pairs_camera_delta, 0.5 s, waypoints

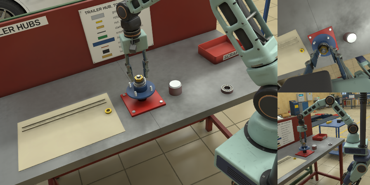R -1 -76 1095, 12 77 62, 96 -26 14, 48. Base. Camera 1619, -13 -77 -62

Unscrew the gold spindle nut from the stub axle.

position x=-1 y=+1 z=-1 rotation rx=+7.5 ry=+47.3 rz=+38.1 | base forward=+0 left=+0 turn_left=+0.0
